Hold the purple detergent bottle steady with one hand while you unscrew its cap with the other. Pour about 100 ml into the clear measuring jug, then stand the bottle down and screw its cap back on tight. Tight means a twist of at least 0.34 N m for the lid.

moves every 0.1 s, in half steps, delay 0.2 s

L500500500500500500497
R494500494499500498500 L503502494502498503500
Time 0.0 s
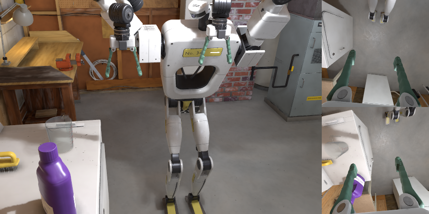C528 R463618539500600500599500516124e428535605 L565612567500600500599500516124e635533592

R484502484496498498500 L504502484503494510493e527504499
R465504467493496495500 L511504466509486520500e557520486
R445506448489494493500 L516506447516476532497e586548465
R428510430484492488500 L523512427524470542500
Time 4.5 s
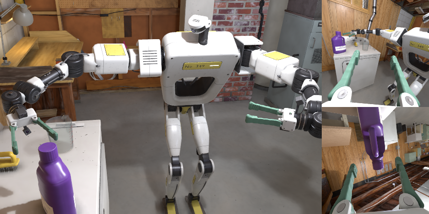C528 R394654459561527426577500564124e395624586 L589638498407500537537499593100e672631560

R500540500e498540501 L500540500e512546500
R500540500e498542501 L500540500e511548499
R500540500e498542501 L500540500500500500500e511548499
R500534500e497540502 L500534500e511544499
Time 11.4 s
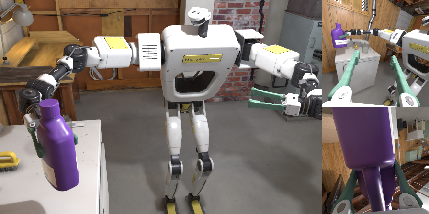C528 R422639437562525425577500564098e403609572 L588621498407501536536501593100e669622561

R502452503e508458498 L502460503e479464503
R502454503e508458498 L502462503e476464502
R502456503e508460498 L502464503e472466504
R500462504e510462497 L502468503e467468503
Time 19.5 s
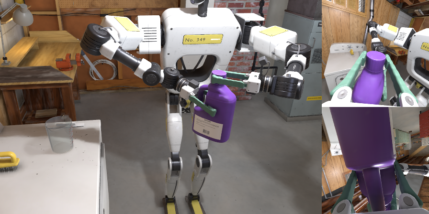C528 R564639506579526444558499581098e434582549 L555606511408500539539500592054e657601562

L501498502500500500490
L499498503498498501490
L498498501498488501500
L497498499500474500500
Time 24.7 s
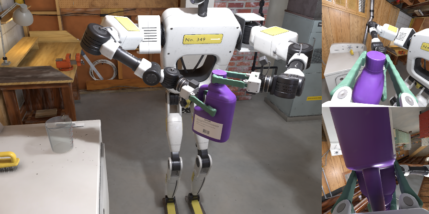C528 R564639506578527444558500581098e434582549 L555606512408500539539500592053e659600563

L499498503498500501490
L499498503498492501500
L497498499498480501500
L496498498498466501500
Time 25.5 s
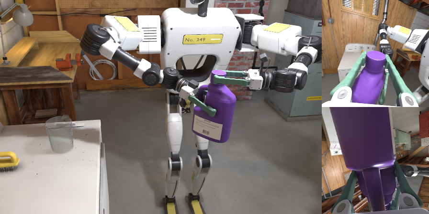C528 R564639506579526444558500582098e433582549 L554605510401500513513500599052e672593569

L499498494498448501500
L501498493499448503500
L502498492499450503500
L502498492498450501500
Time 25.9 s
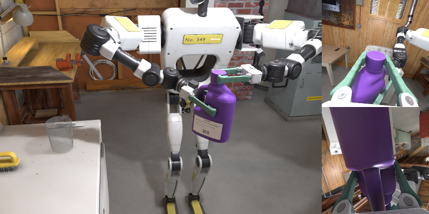C528 R564639506579525444558501582098e433582549 L554605509404501474474500596052e686587578

L502498492497450502500
L502498492497452502500
L502498492496452500500
L503498494496452500500e454516464
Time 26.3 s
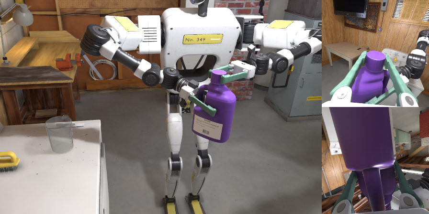C528 R564639506579526444558501581098e433583549 L555605508420501440440499580052e688587580

L503496494494450501500
L505496493494450501500e421532446
L503496494496456500500e412520447
L501498493496466500500e402472452
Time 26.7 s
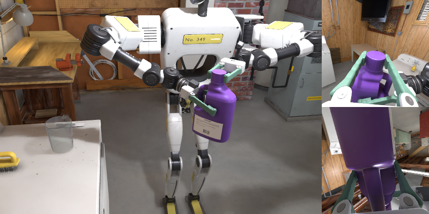C528 R564638506579526444558501581098e434582549 L556605507446501416416500554052e680588574

L502496492496476500520
L502496492
L502494492497494502500
hold
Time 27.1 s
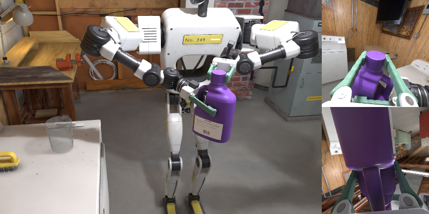C528 R564639506578526444558500581098e434583549 L557606507466501406406500534057e662585564

hold
hold
hold
hold
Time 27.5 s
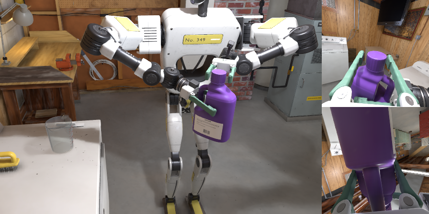C528 R564639506578526444558500581098e434582549 L557605506467500406406500533072e659581564

L499498503
hold
L499498503
L495498503500506500500e526534506
L495496503500516500500e571580519
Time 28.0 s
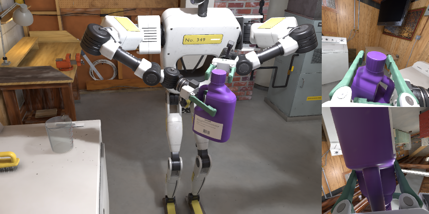C528 R564639506578526444558500581098e434582549 L557605506467500406406500533072e659580564

L500498504500526500500
L503500505499536498500
L499500505499546498500
L495502507500550500500
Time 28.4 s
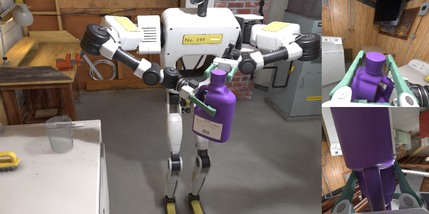C528 R564639506578527444558499581098e434582549 L556605506458500409409500542072e670593567

L495502507500552500500
L496502509502552499500
L498502508502552499500
L498500508500552500500
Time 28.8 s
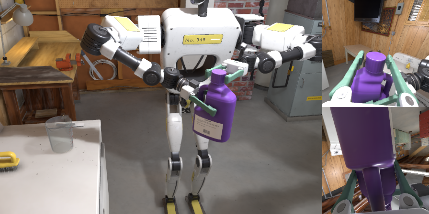C528 R564639507578526444558500581098e434582549 L555605507431499428428501569072e685593577

L499500510500552500500
L499500510500552500500
L498498508500552500500e475496480
L499498510500554500500
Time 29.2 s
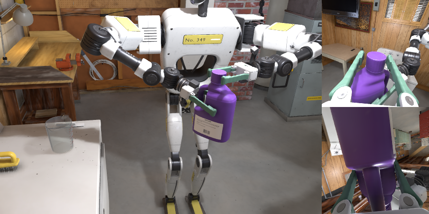C528 R564639506578526444558500581098e434582549 L554605508409499458458500591072e689593580

L497498511499554498500
L499502510499554498500
L500498512500552500500
L500498512500550500500
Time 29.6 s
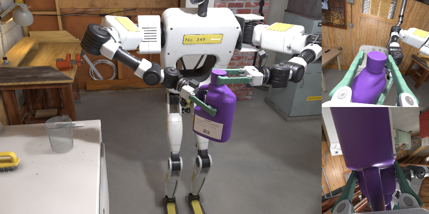C528 R564639506578527444558500581098e434582549 L554605509400500496496500600072e682593574

L500498512500544500500
L499500510500534500460
L499500507500518500460
L499498507500506500460
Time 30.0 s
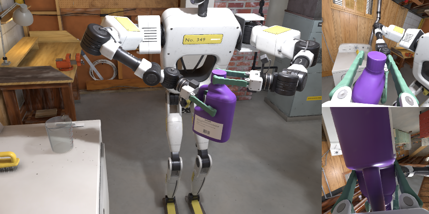C528 R564639506578526444558500581098e434582549 L555605511405500531531500595072e665599565

L501496506500500500460
L500498504500500500490
L499498503500500500490
L498500501500496500490
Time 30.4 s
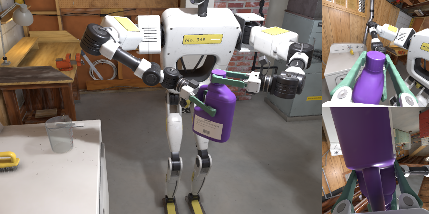C528 R564639506579526444558499581098e434582549 L555605511408500539539500592054e659600563

L497498499498484501500
L499498498498470501500
L499496498500456500500
L501496497500450500500
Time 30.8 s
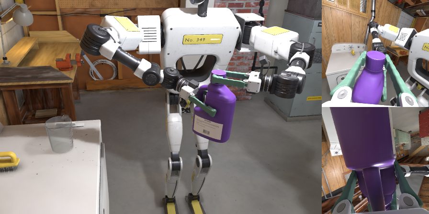C528 R564639506579526444558499581098e434582549 L554605511406500535535500594053e663599564

L500498496498448501500
L499498494501448502500
L498498492501448502500
L501498493498450501500
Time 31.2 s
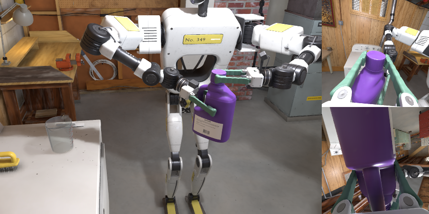C528 R564639506579526444558500581098e433582549 L554605510400500500500500600053e681593574

L501498495498450501500e523494519
L503498494498450501500
L502498492498452501500
L502498492498452501500
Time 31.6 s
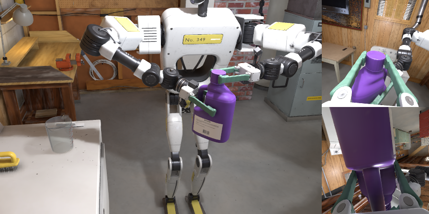C528 R564639506579526444558500582098e433583549 L555605509407501463463500593053e689591580

L502498492497452502500e473510476
L502498492496452500500
L503498494496450500500
L505496493496450500500
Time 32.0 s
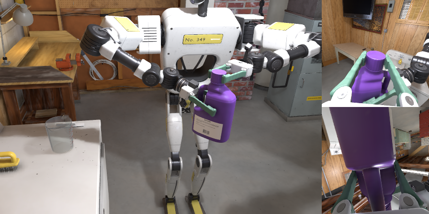C528 R564639506579526444558500581098e433582549 L555605508427501432432499573053e687591579

L503496494496454500500e414520446
L501496493496464500500e407474450
L501496493496472500500
L501490495498482501500
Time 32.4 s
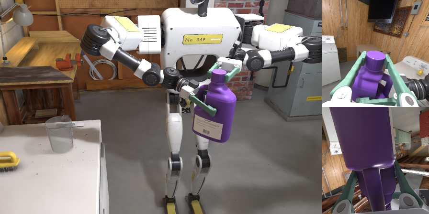C528 R564639506579526444558500581098e434582549 L557605507455501411411499545053e674595569

L501488497
L502490499
hold
hold
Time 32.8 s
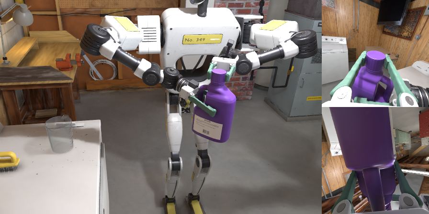C528 R564639506579527444558499581098e434582549 L557604506467501406406500533053e662587564

hold
L496490500
L497482502
L499472503
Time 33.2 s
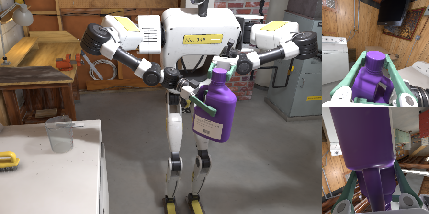C528 R564639506579527444558499581098e434582549 L557604506467500406406500533053e662588564

L499462503498502501500e520590511
R499494505 L499462505498506501500e519606517
R494494506 L499466510498508501500e509608520
R492494507501500502500 L501470513498508501500e497608523
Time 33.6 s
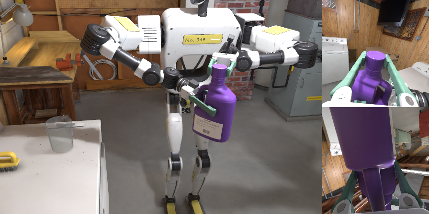C528 R564638506579526444558499581098e433582549 L557599506467501406406500533053e665602565

R491494505502502499500 L502470515498508501500e482606522
R491494505503502498500 L503472514498508501500e471598521
R487494505503500498500 L505480518499510498500e464586523
R485492506503500498500 L507486524500510500500e459574521
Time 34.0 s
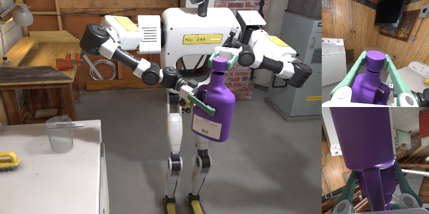C528 R563639507578526444559499581098e432582550 L557593509462500408408500538053e664627570

R483494507503502498500 L508488526500510500500e456560516
R485494511503502498500 L507494524500508500500e458542508
R484494509503500498500 L508492523499508498500e474510494
R476494511507500496500 L510494529502510499500e491486489
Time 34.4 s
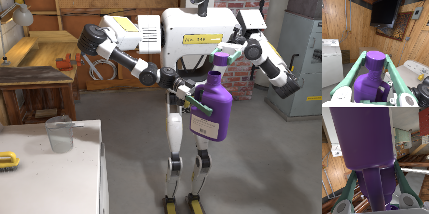C528 R560639508579526444559496581098e430583551 L558589513455499411411500545053e656643574

R453496518511502491500e461498529 L512496546502514499500e522460485
R430496526514506488500e442500547 L514498552502514499500e543448487
R416502534517504486500e434498558 L510502542502510499500e542456492
R411498534516504484500e428502571 L506500527501506497500e529466495
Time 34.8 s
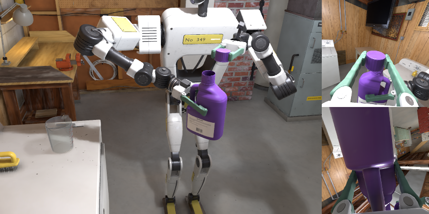C528 R554639510579525444559489580098e423584556 L561587519448499415415500552053e655642573

R409502534517504486500e420516587 L502502512e514482497
R410506533517506486500e418526602
R410504533515504487500
R415504532515504487500
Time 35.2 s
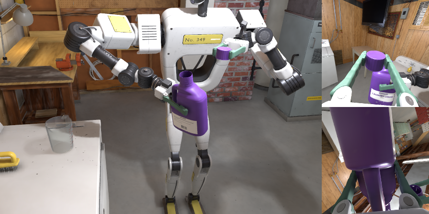C528 R536641516580523444560474576098e407586571 L563588526444500417417500556053e661636572

R421502531514504488500
R428504532515504489500
R433504529513502490500e466570630
R432504527512502489500e481570628
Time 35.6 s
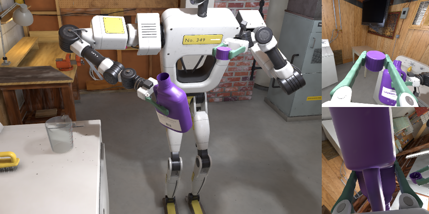C528 R517643522580521444559461571098e393595597 L562588526444500417417500556053e661635572

R428508527515504489500e492570631
R423508530514504488500e503564627
R416506534515504487500e511546620
R411512534518504487500e514528609
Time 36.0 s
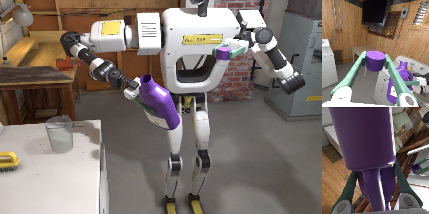C528 R502645528580520444558452566098e388610625 L563588525444500417417501556053e661636572

R410510533515504487500e517516594
R412510532515504487500
R413512533517504486500e522518575
R413512533517504486500e527528568
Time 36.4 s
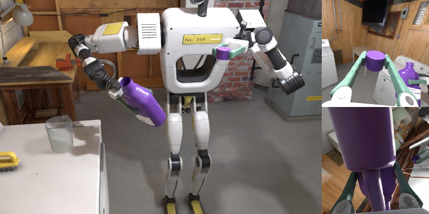C528 R483648534581517443555441560098e391617649 L562588526444500417417501556053e661636572

R413514533517504486500e519512554
R413512533517504486500e513496543
R413518533519504485500e514506536
R412516532519504485500e516512528
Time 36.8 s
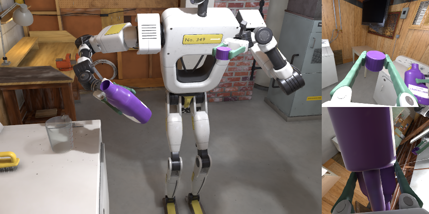C528 R464651541580515443551432553098e396620663 L562587526444500417417501556053e661636572

R412514532521504484500e511504519
R413516533521504481500e504492511
R416518534523504480500e496484505
R423516530521504481500e495484499 L503498501
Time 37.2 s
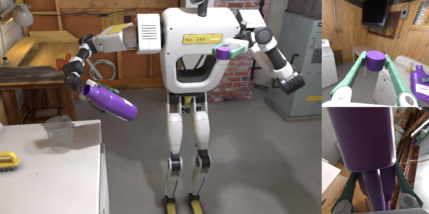C528 R444656548580514442545422544098e398621669 L562587526444500417417501556053e661636573

R431514525521504484500
R444514523519504485500
R457508518517504486500
R473504513515502489500
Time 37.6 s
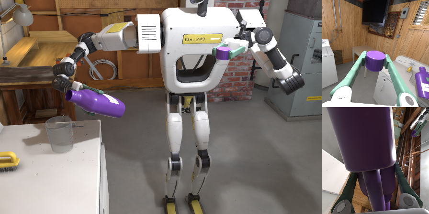C528 R427660554580512441537413533098e397618669 L562588525444500417417501556053e661636573

R484500509511500491500
hold
hold
hold
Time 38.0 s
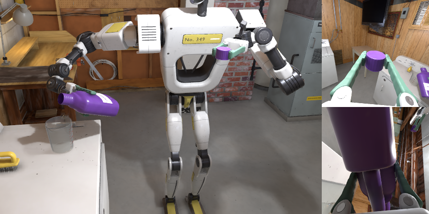C528 R419663556580511440533409527098e396617668 L562588526444500417417501556053e661636573

R502494503509500495500
hold
R501494502509500495500 L504500502
L505500501
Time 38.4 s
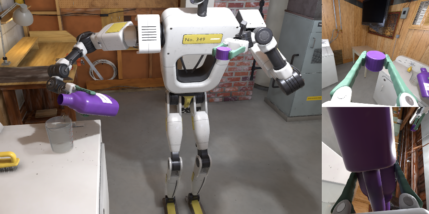C528 R419663556580511440532409526098e397617668 L562588525444500417417501556053e661636573

R503492501506500494500
hold
hold
R502498503511500491500
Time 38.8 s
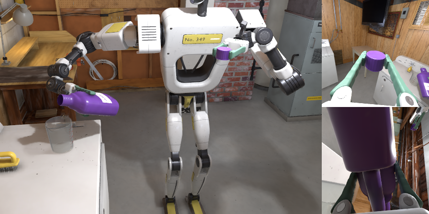C528 R419663556580511440531408525098e397617667 L563588526444500417417501556053e661636573

R505504504516500484500
R505504504517500481500
R504502502516500484500
R502500503514500488500
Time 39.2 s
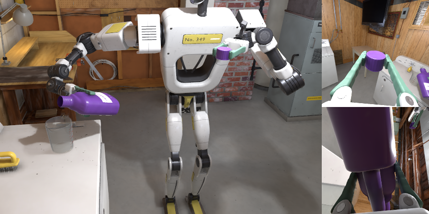C528 R419664557580509441526406521098e397619667 L563588526444500417417501556053e661636573

R504498502509500492500
hold
hold
hold
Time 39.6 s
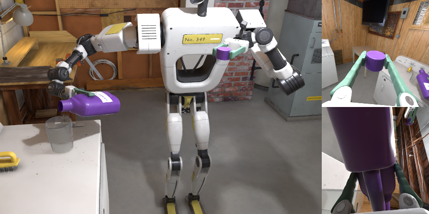C528 R420665557581507441519403515098e397621666 L563588525444500417417501556053e661636573

hold
hold
hold
hold
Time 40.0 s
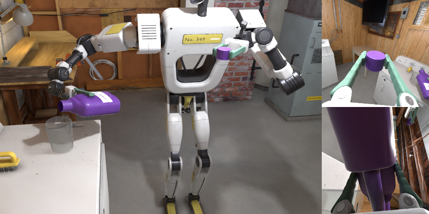C528 R420665557581507441519403515098e397621666 L563588525444500417417501556053e661636573

R503496501508500493500
R503496501508500491500
R503496501
R501496502507500496500
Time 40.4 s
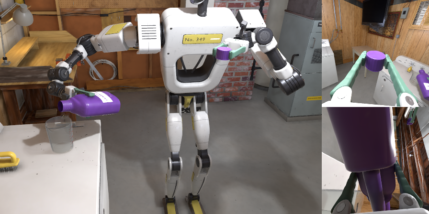C528 R420665557581507441518403514098e397621666 L563588526444500417417501556053e661636573

hold
hold
R503494501506500494500
R503496501508500491500
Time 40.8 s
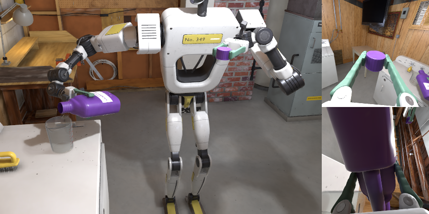C528 R420666557581506441516402513098e397622666 L563588525444500417417501556053e661636573

hold
R501496502
hold
hold
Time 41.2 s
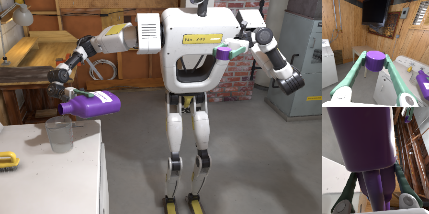C528 R420666557581504442513401511098e397623665 L563588525444500417417501556053e661636573

hold
R503490501509500495500
R503488501509500492500
R501490502508500493500
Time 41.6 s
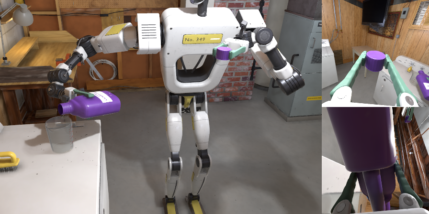C528 R420666557581504442513402511098e397623665 L563588526444500417417501556053e661636573

hold
hold
hold
R503490501506500494500
